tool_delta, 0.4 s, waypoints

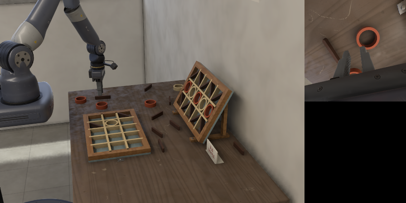R -270 687 1681, 1 100 -1, -1 -1 -100, 23. Base. Camera 755, -1 41 91, 100 2 0

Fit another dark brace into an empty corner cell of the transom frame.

R496430511501500484500 B500500500
